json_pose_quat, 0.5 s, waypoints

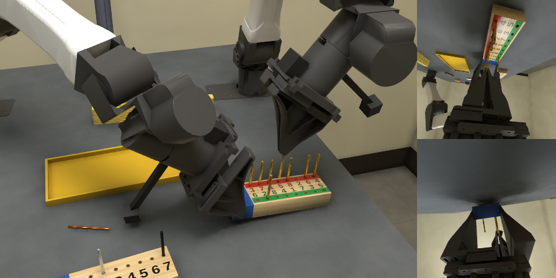R 430 184 24, -11 79 -60, -99 -15 -2, 50. L 404 266 92, 7 -61 -79, 99 11 0, 2. Camera 900 81 461, -82 12 -56, 15 99 0
{"right": {"position": [0.430, 0.184, 0.024], "rotation": [0.296, -0.681, 0.582, 0.331], "gripper": 0.050}, "left": {"position": [0.404, 0.266, 0.092], "rotation": [0.244, 0.630, 0.704, -0.217], "gripper": 0.002}}

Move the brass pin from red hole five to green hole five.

{"right": {"rotation": [0.297, -0.681, 0.582, 0.331], "gripper": 0.039}, "left": {"position": [0.421, 0.304, 0.092], "rotation": [0.249, 0.627, 0.708, -0.210], "gripper": 0.000}}
